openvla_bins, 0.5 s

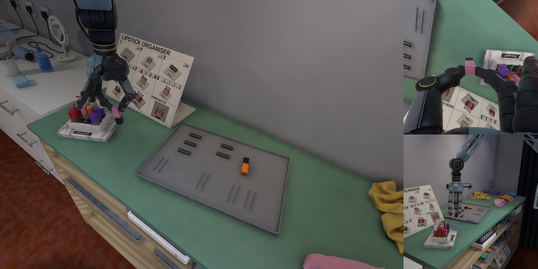R -289 -97 719, -10 78 62, -99 -12 0, 14, tips 0 -21 175, 30 108 170, 0 16 177, -30 95 176. Camera 581, 8 -76 -65

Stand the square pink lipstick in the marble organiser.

40 91 139 123 130 131 1 128 128 128 128 128 128 128 128 128 128 128 128
